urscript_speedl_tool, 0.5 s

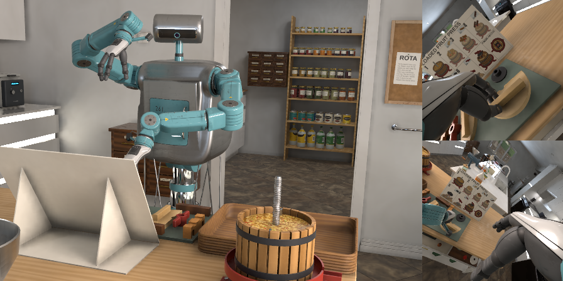R -338 83 1702, 0 100 0, -49 0 -87, 96, tips 15 -12 123, 21 106 124, 4 106 125. L -252 427 1488, 0 100 0, 39 0 92, 8, tips 15 -35 124, 23 -58 125, 6 -58 125. Base. Camera 506, 0 18 98, 100 -3 0

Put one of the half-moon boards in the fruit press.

speedl(in_tool([0.000, 0.000, 0.000, 0.00, 0.00, 0.00]), a=5) # right
rq_move(0) # right
set_thumb([0.000, 0.000, 0.000]) # right
set_index([0.000, 0.000, 0.000]) # right
set_middle([0.000, 0.000, 0.000]) # right
speedl(in_tool([0.001, 0.000, -0.088, 0.00, 0.00, 0.00]), a=5) # left
rq_move(255) # left
set_thumb([0.000, 0.000, 0.000]) # left
set_index([0.000, 0.000, 0.000]) # left
set_middle([0.000, 0.000, 0.000]) # left
set_base([0.000, 0.000, 0.000])
